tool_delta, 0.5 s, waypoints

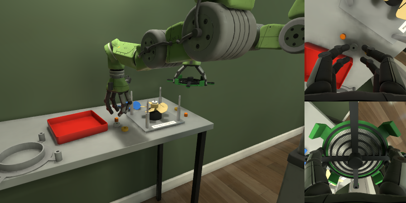R 207 235 1015, 0 100 0, 96 0 -27, 126, tips 18 -81 142, 18 81 142, -18 82 142, -18 -81 141. L -142 312 779, -1 100 0, 86 1 -52, 28, tips 18 23 147, 18 -21 147, -18 -22 147, -18 22 147. Base. Camera 1205, 1 32 95, 100 -2 0

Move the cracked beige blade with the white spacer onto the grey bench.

R500500500500501500500t499519507i502474508m502475508r502522507 L585553445499500500505t500501500i500497500m500498500r500504500 B500500500
